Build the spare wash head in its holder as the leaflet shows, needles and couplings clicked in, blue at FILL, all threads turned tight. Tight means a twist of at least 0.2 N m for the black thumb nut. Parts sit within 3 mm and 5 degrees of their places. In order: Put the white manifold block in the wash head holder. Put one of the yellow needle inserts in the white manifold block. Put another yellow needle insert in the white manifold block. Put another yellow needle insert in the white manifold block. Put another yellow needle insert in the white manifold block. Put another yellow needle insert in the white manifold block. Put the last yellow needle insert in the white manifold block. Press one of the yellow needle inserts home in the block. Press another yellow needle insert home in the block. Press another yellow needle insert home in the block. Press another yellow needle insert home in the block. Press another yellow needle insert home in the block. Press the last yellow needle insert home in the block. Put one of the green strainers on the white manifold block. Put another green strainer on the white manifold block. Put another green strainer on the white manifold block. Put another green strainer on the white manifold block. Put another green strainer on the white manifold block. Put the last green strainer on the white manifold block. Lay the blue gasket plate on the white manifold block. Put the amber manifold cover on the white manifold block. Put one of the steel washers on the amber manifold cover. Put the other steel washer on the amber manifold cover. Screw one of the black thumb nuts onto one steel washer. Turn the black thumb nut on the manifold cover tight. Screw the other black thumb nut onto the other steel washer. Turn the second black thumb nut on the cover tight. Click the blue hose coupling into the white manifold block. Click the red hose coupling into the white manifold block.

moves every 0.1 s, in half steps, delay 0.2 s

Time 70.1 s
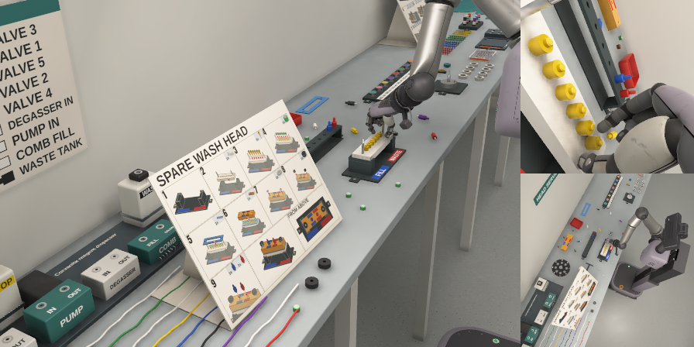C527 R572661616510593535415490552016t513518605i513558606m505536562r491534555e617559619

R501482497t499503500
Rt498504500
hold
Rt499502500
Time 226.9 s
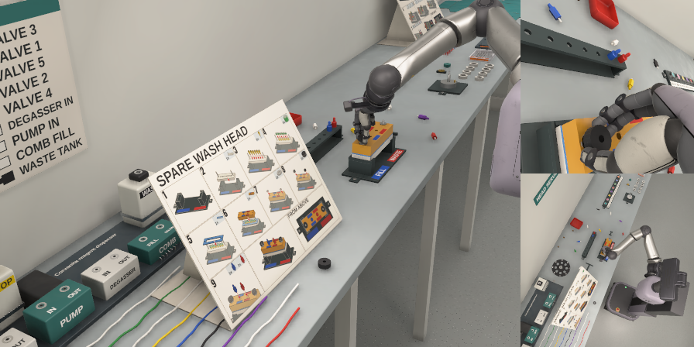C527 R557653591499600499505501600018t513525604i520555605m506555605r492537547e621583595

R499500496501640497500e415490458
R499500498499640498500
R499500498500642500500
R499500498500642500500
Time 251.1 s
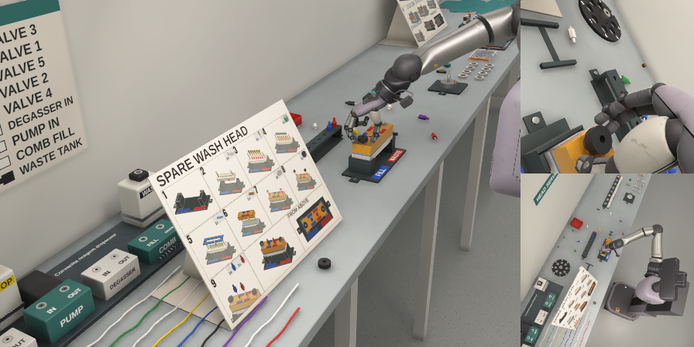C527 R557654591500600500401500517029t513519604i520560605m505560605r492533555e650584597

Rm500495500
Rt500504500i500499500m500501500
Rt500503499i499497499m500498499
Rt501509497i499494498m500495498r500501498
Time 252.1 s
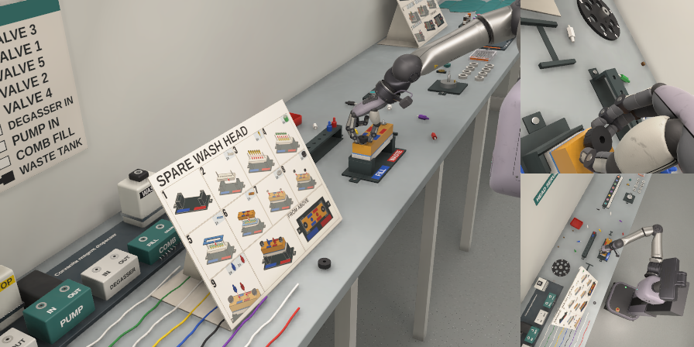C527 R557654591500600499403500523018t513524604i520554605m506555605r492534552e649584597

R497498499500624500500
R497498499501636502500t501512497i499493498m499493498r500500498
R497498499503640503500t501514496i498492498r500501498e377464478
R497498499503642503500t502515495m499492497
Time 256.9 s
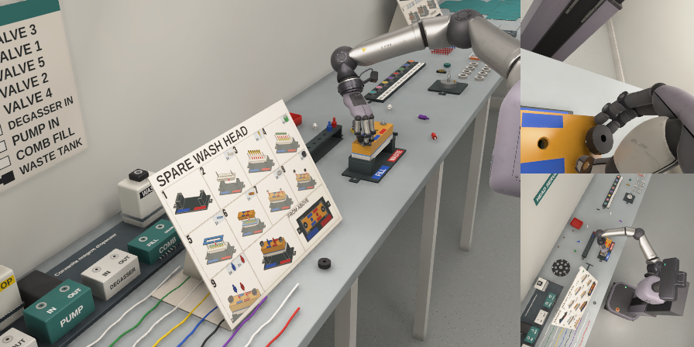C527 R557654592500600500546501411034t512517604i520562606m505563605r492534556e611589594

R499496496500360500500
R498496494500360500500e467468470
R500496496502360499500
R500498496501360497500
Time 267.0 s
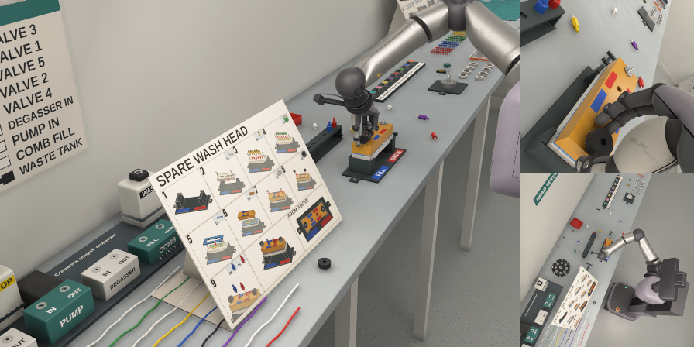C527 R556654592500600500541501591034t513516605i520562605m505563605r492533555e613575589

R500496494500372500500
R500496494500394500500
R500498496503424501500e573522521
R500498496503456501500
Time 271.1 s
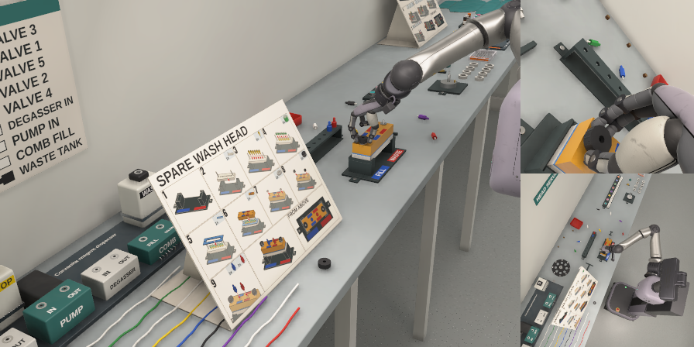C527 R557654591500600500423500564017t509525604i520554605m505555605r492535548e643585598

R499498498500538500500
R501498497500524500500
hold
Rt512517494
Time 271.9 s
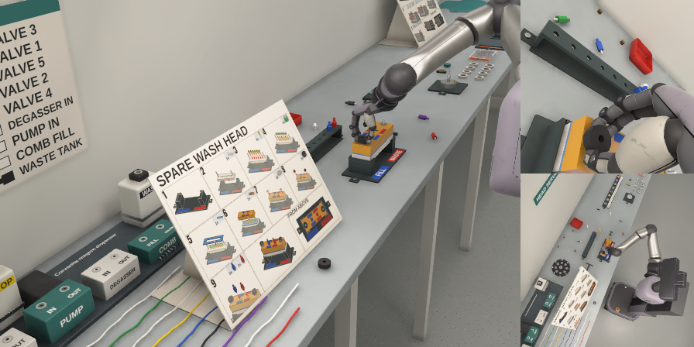C527 R557654591500600500443500582017t510525604i520554605m506555605r491536547e637582597

R499498498500490500500
R499498498500480500500t510513496i499493498m499493498
R501498497500482500500t503505499i500498499m500498499
Rt499499500i500501500m500501500
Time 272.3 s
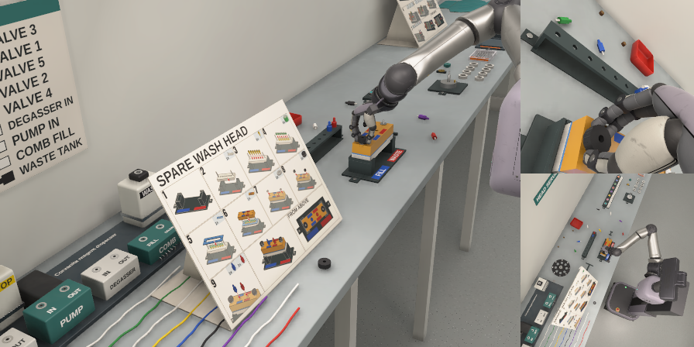C527 R557654592500600500441500580017t510525604i520554605m505555605r491536547e637582597

Rt499498500i499502500m500503500
Rt500497500i499503500m500503500
Rt500496500i500504500m500504500
Rt502494500i500506500m500505500r500499504
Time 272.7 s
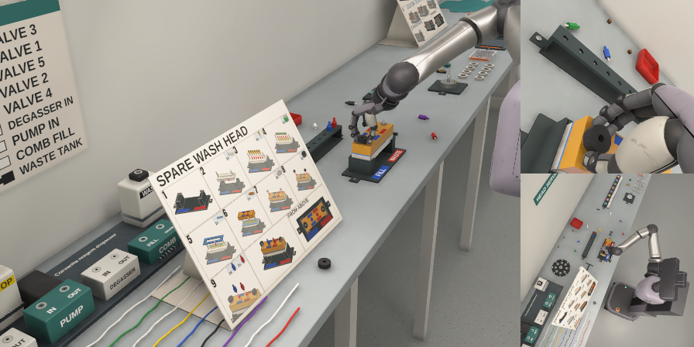C527 R557654591500600500435500576021t509523604i520557605m505557605r491536547e639583598

Ri500504500r501498505
Rt502497501r501498506
Rt502498501r500499505
R499498498502494499500
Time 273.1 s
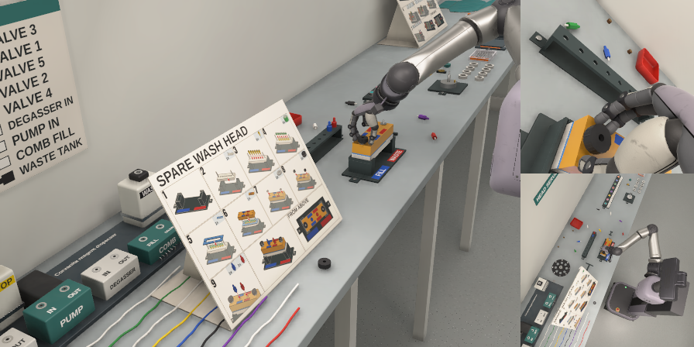C527 R557654591500600500435500576032t511518604i520562605m505562605r491535550e640583598

R499498498502464499500r500500502e532518505
R499498498500430500500
R501500497500402500500r500500501
R502498499501390502500t500505500i500497500m500497500e557518497
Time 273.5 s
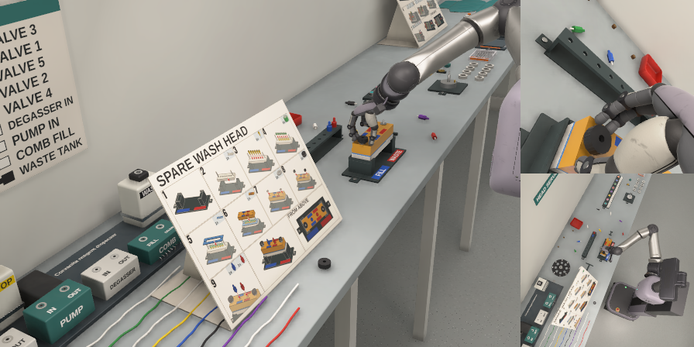C527 R557654591500600500428500570034t512516605i520562605m505562605r491534555e641584598

R499496498501414504500t500506500i500495500m500495500
R496496500501450504500t500506500i500495500
Rt500506500i500495500m500495500
Rt500505500i500495500m500495500
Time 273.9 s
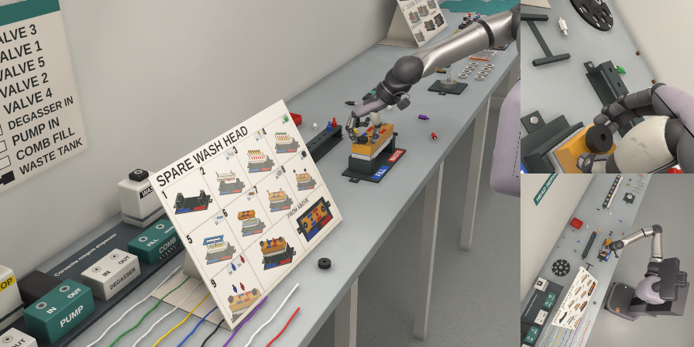C527 R557654591500600500402500521025t513521605i520558605m505558605r491534555e651587598

Rt500501500i500499500m500499500
Rt500507498i499498499m500498499r500500499
Rt501514495i499494498m500494497r500500497
Rt502519493i499492497m500492496
R499498498500512500500
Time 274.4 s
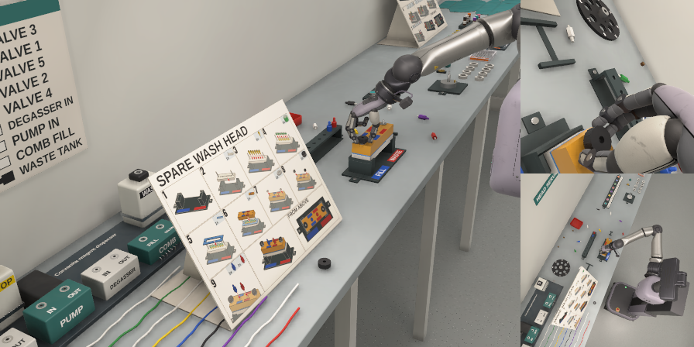C527 R557654591500600500402500519019t513524605i520555605m505556605r491534554e651587598

R499498498500526500500t501518494i499491498m499491497r500500498
R499498498500538500500r500500498
R499498498500544500500r500500498
R500498500502548499500r500500498
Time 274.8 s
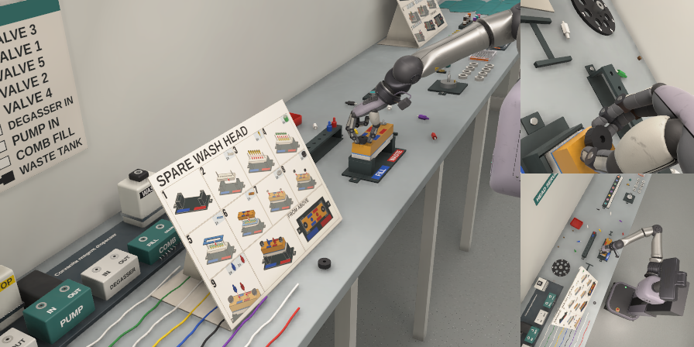C527 R557654591500600500404500529017t512525604i520554605m505556605r491534551e650586598

R500498500502548499500
R501498502500548500500t505517494m500489496r500501498
R501498502500548500500
R501498502500548500500t508518495r500501498
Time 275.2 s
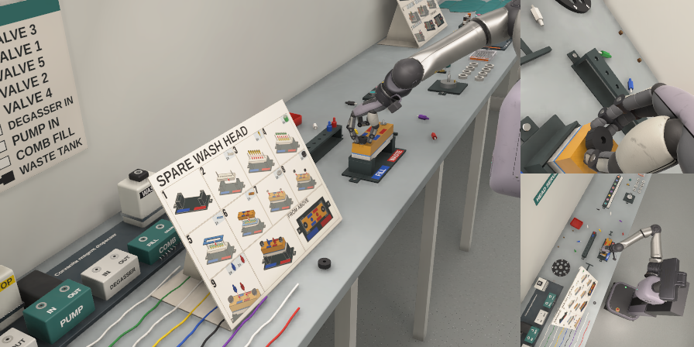C527 R557654591500600500415500553017t509525604i521553605m505557605r491534549e646584598

R500498500500548500500
R500498500502548499500
R501498502502546499500t510517495r500501499
R503500501502534499500t512515495i497495498m499490496
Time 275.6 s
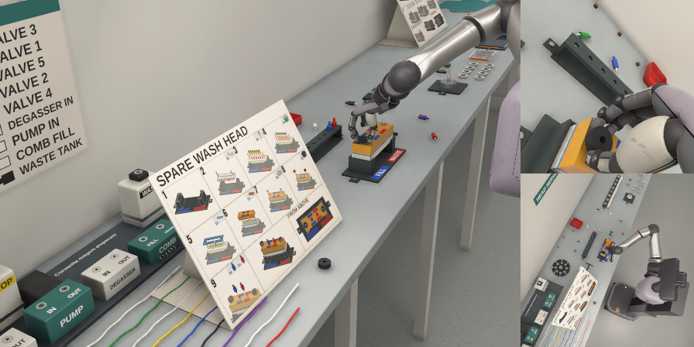C527 R557654591499600500432500573016t507526604i521553605m505557605r491535547e640581597

Rt512513496
R503498501499510498500i497496499m499491497
Rt512513496
Rt512516494i498494498m500490496
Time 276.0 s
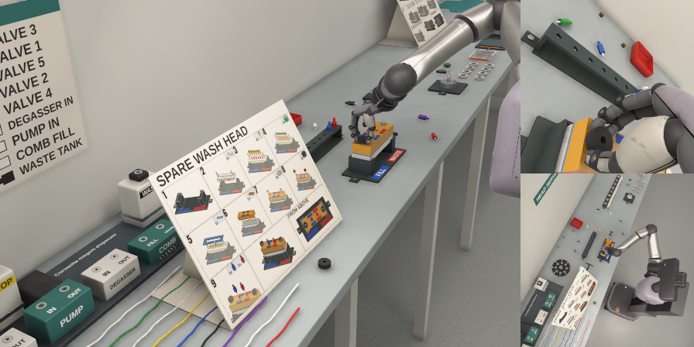C527 R556654591499600500442499582017t509525604i521553605m505556605r491536547e636580596

hold
hold
R503500501500490500500t511518494i497493498m500489496
R503500501500480500500t509514496i498494498m500492497
R503500501500480500500t503505499i499498499m500497499
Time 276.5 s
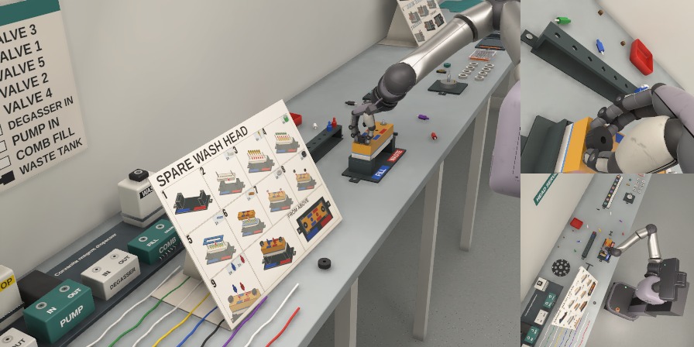C527 R556654591500600500442500581017t510525604i521553605m505556605r491536547e636580596

R503498501t499499500i500501500m500501500
R503498501t499498500i500502500m500502500
Rt500497500i500503500m500504500
Rt500496500i500504500m500505500
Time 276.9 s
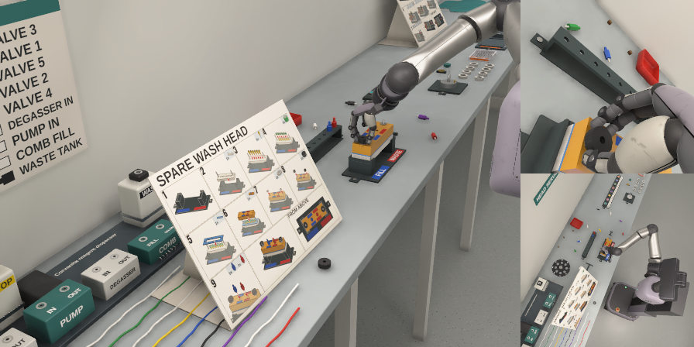C527 R557654591499600500435500576020t510523604i521554605m505557605r491536547e638581597

Rt501494500i499507500r500499504
Rt502495500
Ri499504500r500499504
Rr500499504
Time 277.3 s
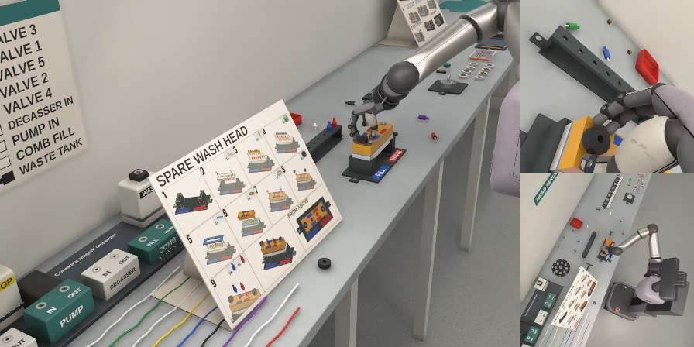C527 R557654592500600500435500576030t510519604i521560605m505562605r491535549e639581597

R499500498500494500500t501499500r500499504
R499500498500466500500r500499504
R499500498500432500500e554528507
R501498497500404500500
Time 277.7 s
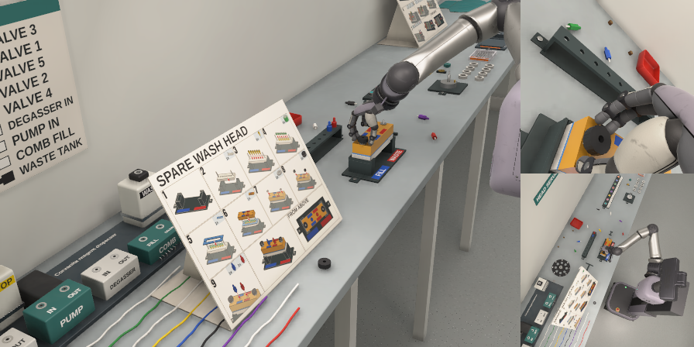C527 R557654591500600500431500573034t512516604i520563605m505563605r491534554e640581597

R503498497500392500500t500502500i499498500m500497500e560518500
R499496498501414502500t500510500i500490500m500495500
R497496499501448504500
Rt500504500i500495500m500495500
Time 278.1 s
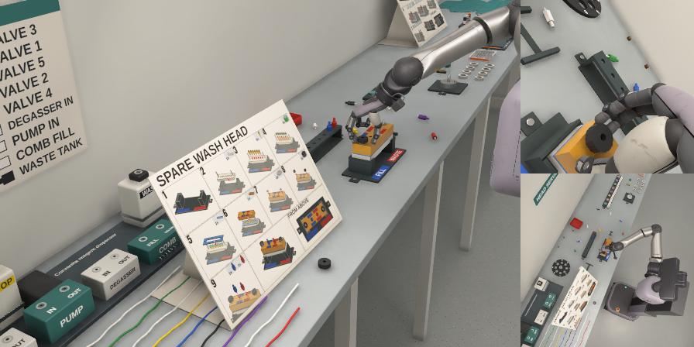C527 R557654591501600499404501528029t512519604i520560605m505560605r491534555e649584597

Rt500499500i499501500m500495500
Rt500501500i499498500m500499500
Rt501509498i499494499m500498499r500500499
Rt502514496i499491498m500495497r500500497
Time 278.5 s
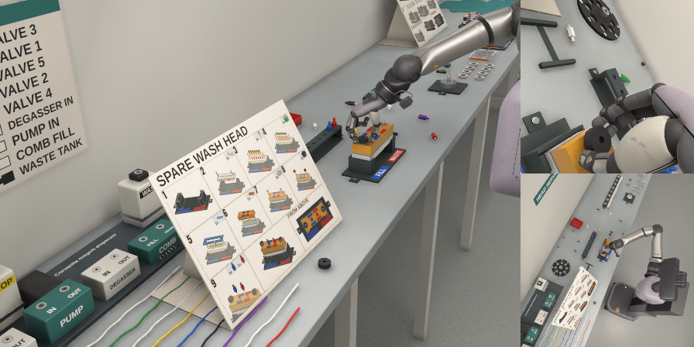C527 R557654591500600500402500518022t512522605i520556606m505556606r491534555e650585597

hold
R499500498502512499500t501513497i499492498m500494498
R499498498502526499500i499491498r500500498
R499498498500538500500r500500498
R499498498500544500500r500500498
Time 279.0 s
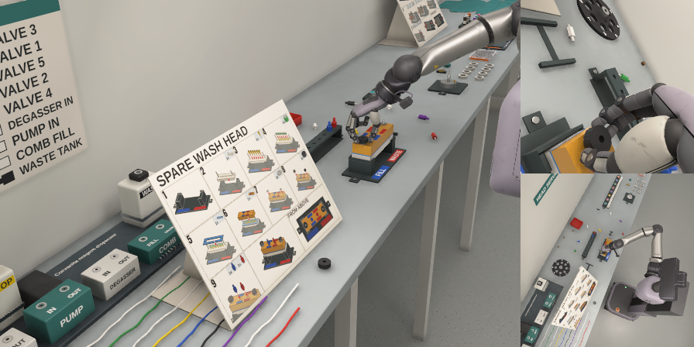C527 R557654591500600500402500520019t512524604i520555606m505555605r491534553e650585597

R499498498500546500500
R500498500500546500500t505514496r500501498
R500500500500548500500t505515495i498492497m500493497
R500500500500548500500t506517495m500492497r500501498
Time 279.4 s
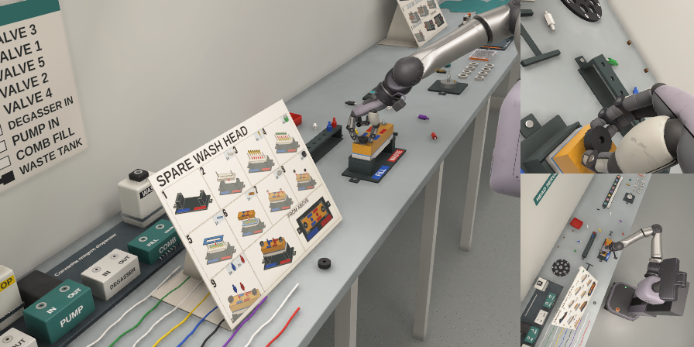C527 R557654591500600500410500544018t510524604i521553606m505556605r491534550e646583597

R500498500502548499500i498492497r500501498
R501498502502548499500t507518494m499490496
R501498502500548500500r500501499
R503500501500546500500t509518494r500501499
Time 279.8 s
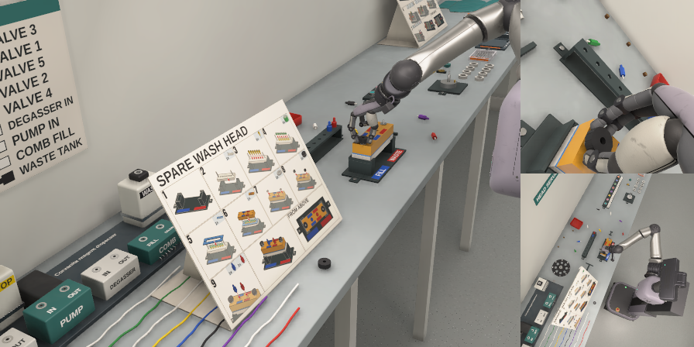C527 R557654591500600500424500565017t509525604i520552605m506556605r491535548e641580596

R503500503500536500500m499489496
hold
Rt511518494
hold
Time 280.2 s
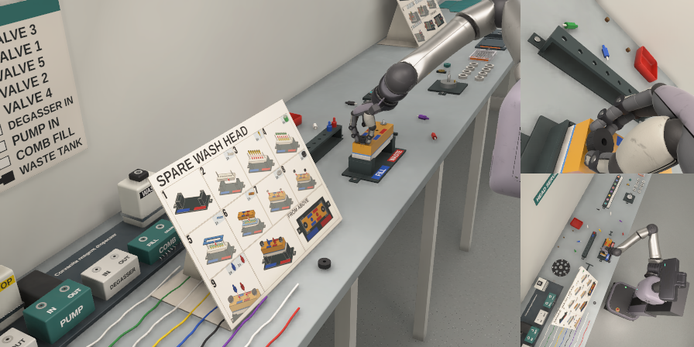C527 R556654591500600500439500580017t508525604i520551605m506557605r491536547e636578596

hold
Rt512519494
hold
R505500502500494500500
R505500502500482500500t511516495i498495498m499490496
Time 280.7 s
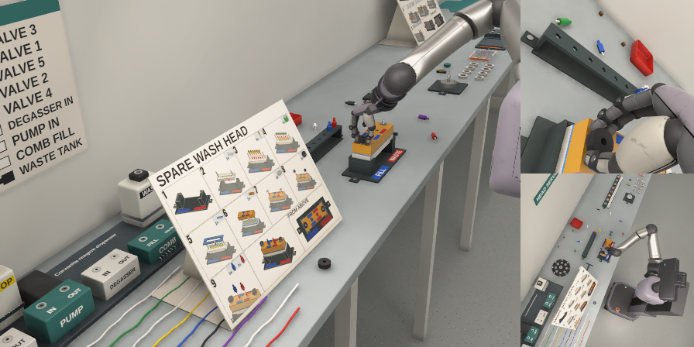C527 R556654591500600500443500582017t509525604i521551605m505557605r491536547e635578596

R503500503500482500500t505507499i499498500m500496499
Rt499500500i500501500m500501500
Rt499498500i500501500m500502500
Rt499497500i500502500m500503500
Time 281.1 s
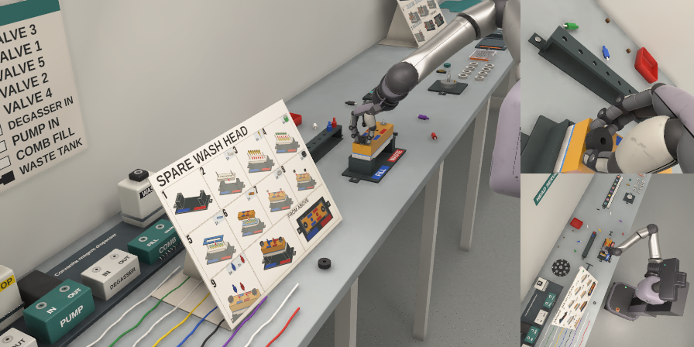C527 R557654591499600500436500577019t509524604i521552605m505557605r491536547e638578596

Rt500496500i500503500m500504500
R502498499t501491500i500510500m500507500r500499503
R501498497t503493500i500511500m500504500r500498505
Ri499508500r500498506
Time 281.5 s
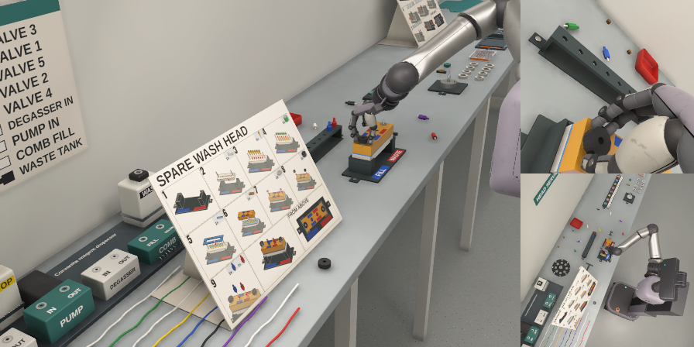C527 R557654592499600500436500577028t509519604i521557605m505562605r491536547e638579596

Ri499502500r500499505
Rt501500500r500499504
Rt501500500
hold
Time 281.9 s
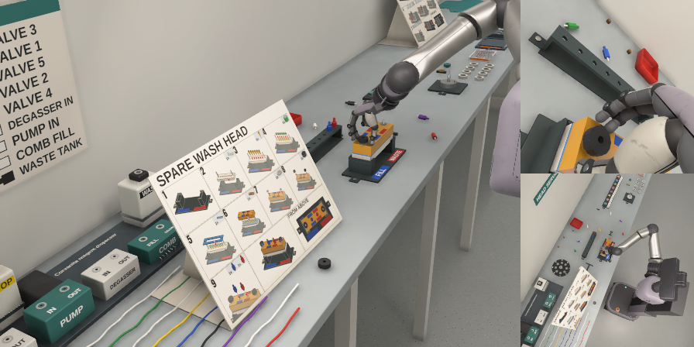C527 R557654591499600500436500577038t512514604i520564605m505564605r491534554e638578596

hold
R499482498t500499500i500501500m500501500
R500466494500496500500
R491452471500488500500
R482450445502478499500
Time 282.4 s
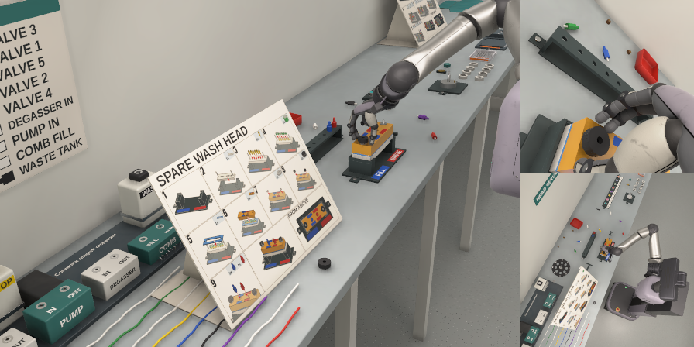C527 R557652591500600500435500576038t512514604i520564605m505565605r491533555e639578596

R471458415502466499500
R464472392502458499500e457472485
R459482379500454500500e443474482
R456490373500452500500e434476479
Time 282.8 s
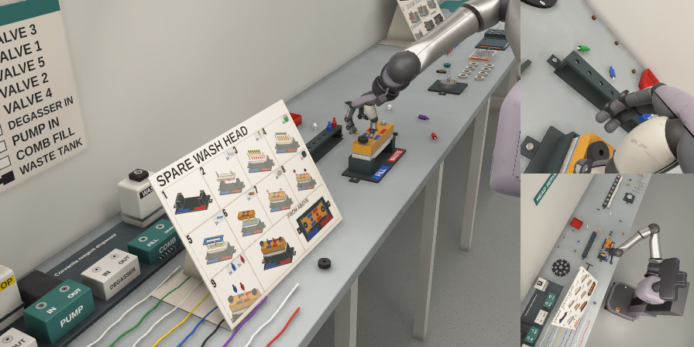C527 R553645580500600501424499565039t512514604i520565605m505565605r491533555e636573593

R456494371497452499500
R457498371500452500500
R457502371500452500500
R457504371498452501500
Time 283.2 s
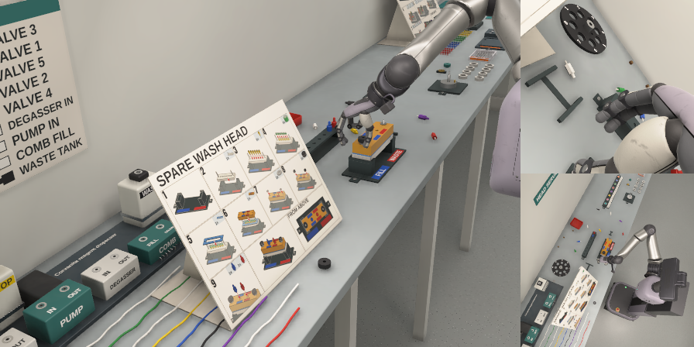C527 R547644563500600500411500546039t512514604i520565605m505565605r491533555e627570591

R456508371498452501500
R457510371498450501500e417502460
R457514371500450500500e415508454
R457516371500452500500e414512450
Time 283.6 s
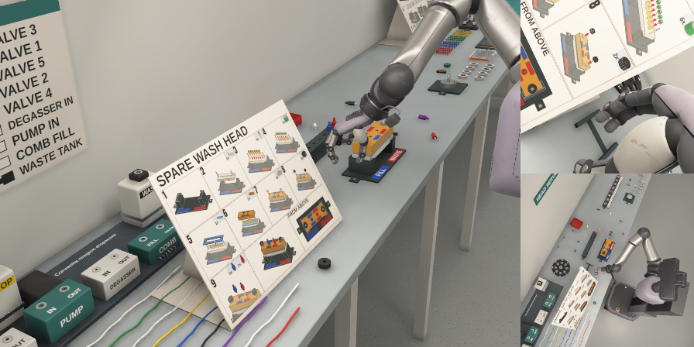C527 R538645540500600500401500516039t512514604i520565605m505565605r491533555e610566582

R458522372500452500500
R456526373498452501500
R459532374498452501500
R460540376498452501500
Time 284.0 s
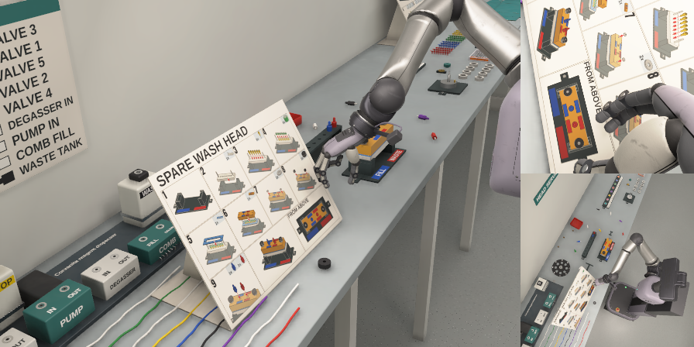C527 R531648519500600501401500489039t512514604i520565605m505565605r491533555e596569574

R463552384498454501500
R466564397500456500500e432556441
R474566424500464500500
R485560452500474500500
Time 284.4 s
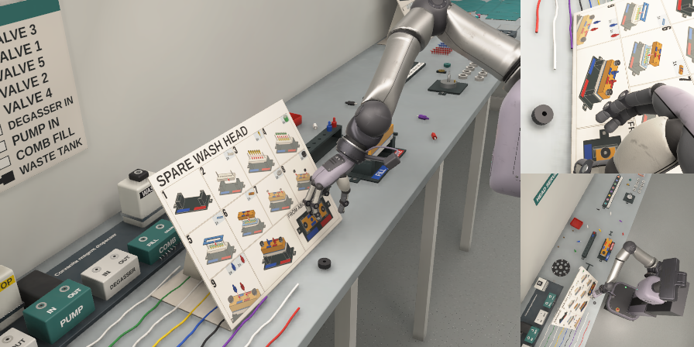C527 R524656500500600500407501464039t512514604i520565605m505565605r491533555e583575563

R493540477499484503500
hold
hold
hold
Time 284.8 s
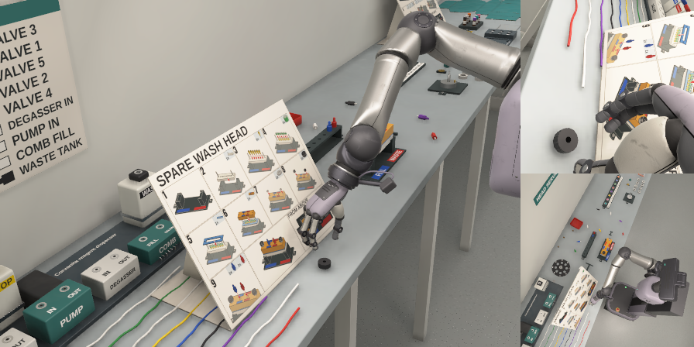C527 R522664494500600500412500453039t512514604i520565605m505565605r491533555e578581559

R502500499500500500500
hold
hold
hold
R503500501
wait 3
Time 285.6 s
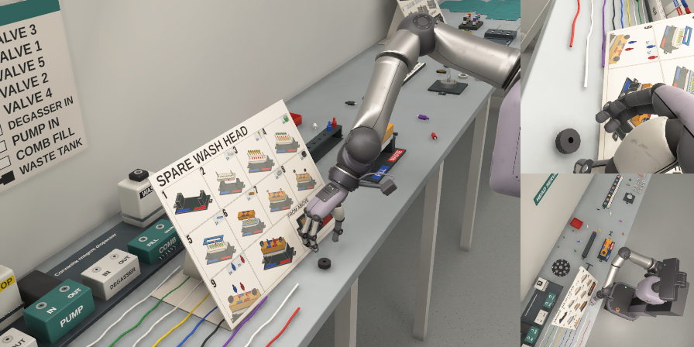C527 R523664494500600500412500452039t512514604i520565605m505565605r491533555e578582560

hold
R501522491
R500546485
R500562483
R499560487
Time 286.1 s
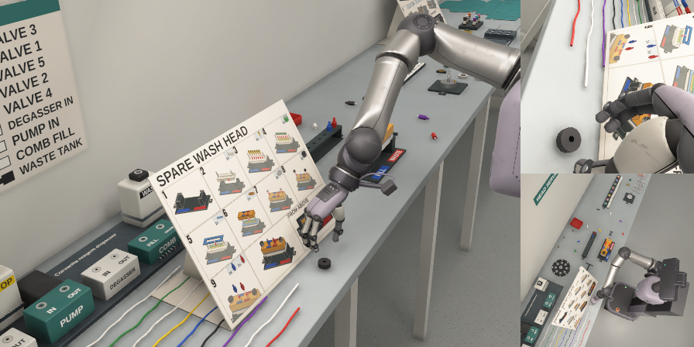C527 R523666494500600500412500452039t512514604i520565605m505565605r491533555e577584559

R500542494
hold
R501508497
Rt501504500i500496500m500496500
